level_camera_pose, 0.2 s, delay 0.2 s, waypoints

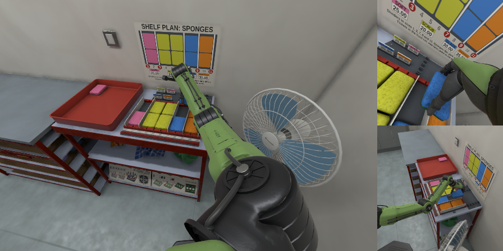R -19 496 732, 2 100 2, 27 -2 96, 96, tips 16 -10 124, 21 102 125, 4 103 125, -13 99 121. Base. Head -49 46. Camera 618, 0 72 70, 100 0 0
R495624433502600502527498596096t500500500i500500500m500500500r500500500 B500500500 E500500

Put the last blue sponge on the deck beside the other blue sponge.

R495624433502600502527498596094t500503501r500499500 B496500498
